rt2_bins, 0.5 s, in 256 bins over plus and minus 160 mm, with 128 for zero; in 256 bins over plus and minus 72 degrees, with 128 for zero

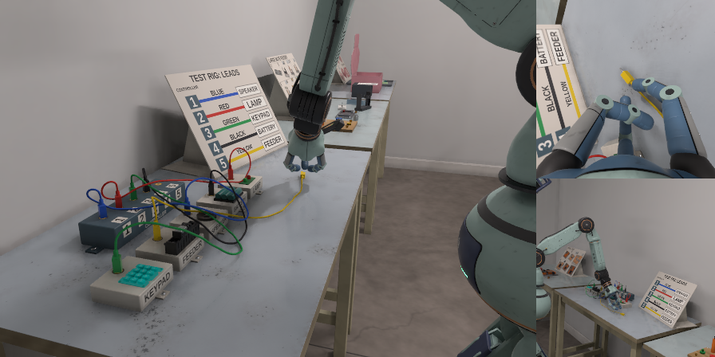R 427 -316 49, 19 -66 -73, -19 71 -68, 28, tips 0 28 102, 17 10 147, -16 9 146. Base. Camera 191 722 378, 29 -90 -33, -95 -31 0

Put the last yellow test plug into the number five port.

0 133 107 112 127 128 120 205 128 128 128 128 128 128 128 128 128 128 128 128
